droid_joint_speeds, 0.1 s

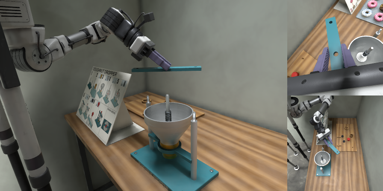R joints -13 102 77 136 117 70 -72, 485 -418 306, 34 -66 -67, -89 -46 1, 30. Torso joints 664. Base. Camera -11 -739 399, 72 62 -31, 63 -77 -8

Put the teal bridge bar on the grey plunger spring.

[0.12, -0.20, 0.11, -0.27, -0.43, -0.77, 1.32, 1.00, 0.000, 0.000, 0.000, 0.00]
